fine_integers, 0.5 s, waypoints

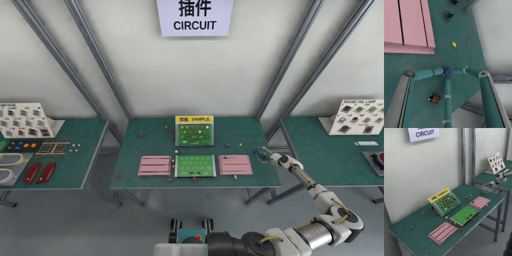R 628 -510 791, 66 36 -67, 70 -61 37, 30, tips 0 -21 199, 19 11 200, -19 10 199. Base. Camera 74 -12 1881, 58 1 -81, 0 -100 -1
62829,-51024,79059,25020,13841,12822,2990,0,-2133,19904,1859,1070,19958,-1854,1043,19919,0,0,0

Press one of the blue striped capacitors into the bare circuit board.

64221,-50306,77639,24793,13724,13182,3033,0,-2172,19937,1838,1042,19934,-1884,1051,19928,1,-4,1
